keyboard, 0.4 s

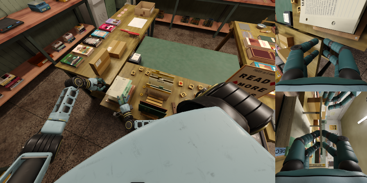R -127 621 310, -40 1 92, 0 -100 1, 0, tips 18 -7 129, 19 6 130, -19 7 130, -19 -7 130. L -274 591 402, 33 80 51, -14 57 -81, 11, tips 19 13 131, 19 -14 131, -19 -14 131, -19 14 131. Base. Head -30 60. Camera 739, 0 87 50, 100 0 0

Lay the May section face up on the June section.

R> a2 f2 s1
